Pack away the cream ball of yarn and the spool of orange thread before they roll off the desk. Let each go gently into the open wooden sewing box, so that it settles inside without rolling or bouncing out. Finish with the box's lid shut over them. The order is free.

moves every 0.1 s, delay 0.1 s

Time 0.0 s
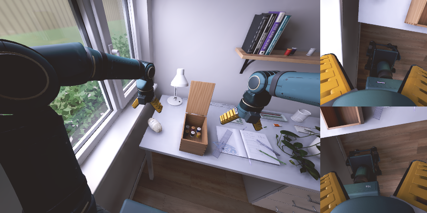C541 R580596329500600500597500475087e579523248 L483598358500600500597500475087e443524288

hold
R500502500 L500502500
R500508500e500508500 L500508500e500508500
R500516500e500517500 L500516500e500517500
R500523500e500522500 L500523500e500522500
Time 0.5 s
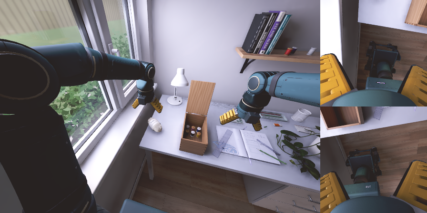C541 R580596329500600500597500475087e579522248 L484599358500600500597500475087e443523288

R500527500e500522501 L500527500e500523501
R500525500e500522501 L500525500e500522501
R500523500e500522500 L500523500e500522500
R500522500e500522500 L500522500e500522500
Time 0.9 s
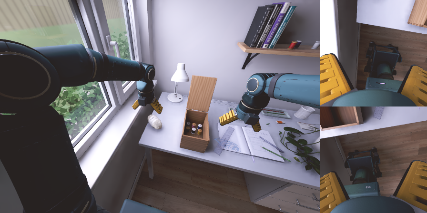C541 R580597329500600500597500475087e579522249 L484600358500600500597500475087e443523288

R500522500e500521500 L500522500e500521500
R500521500e500521500 L500521500e500521500
R500520500e500521500 L500520500e500521500
R500519500e500521499 L500519500e500521499
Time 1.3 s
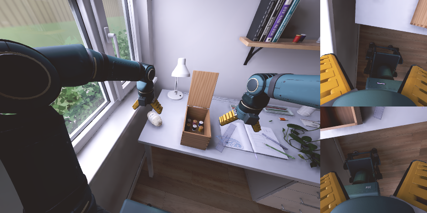C541 R580598329500600500597500475087e579522249 L484600358500600500597500475087e443523288

R500514500e500520498 L500514500e500520498
R500507500e500513498 L500507500e500513498
hold
hold
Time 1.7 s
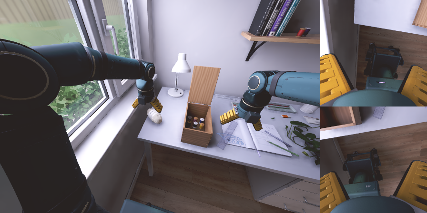C541 R580595329500600500597500474087e579523248 L483598358500600500597500475087e443524288

R500501500 L500501500
hold
hold
R502502503501499500500 L503502501
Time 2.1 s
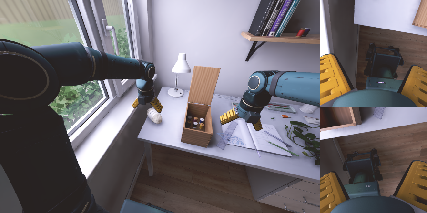C541 R580596329500600500597500475087e579523248 L484598358500600500597500475087e443524288

R504505507503498500497 L508505502500500500495
R508510514506495501500 L516510504
R511515521508493501492 L524515506500500500488
R516521530511490501500 L534520509
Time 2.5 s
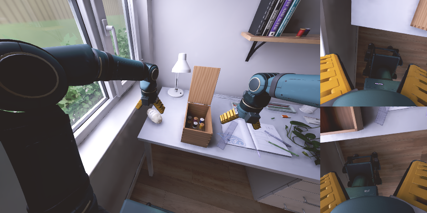C541 R582598333499600506598502479085e580524250 L488601359500600500597500475077e445525290

R519526538514488502495 L542525511500500500491
R521530543516487502500 L548529512
R521532546517487502494 L550530512500500500491
R521534549518487502500 L552531513
